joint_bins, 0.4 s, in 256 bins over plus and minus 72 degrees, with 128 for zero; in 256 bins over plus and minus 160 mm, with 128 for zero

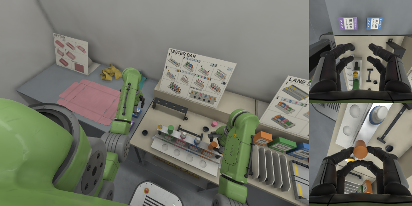R joints -3 -22 63 71 121 147 94, 452 -174 169, 0 1 -100, 87 49 1, 26, tips 18 -21 146, 18 21 146, -18 4 141, -18 -6 141. L joints 16 -17 74 54 57 -144 -141, 473 310 195, 0 0 -100, 100 -4 0, 37, tips 19 27 146, 18 -26 146, -18 -26 146, -18 26 147. Torso joints 809. Base. Camera 99 31 848, 55 24 -80, 40 -92 0

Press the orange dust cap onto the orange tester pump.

128 127 128 128 128 128 128 60 128 102 140 128 163 146 128 148 140 128 107 140 128 128 128 128 128 128 128 74 128 128 128 128 128 128 128 128 128 128 128 128 128 128 128 128
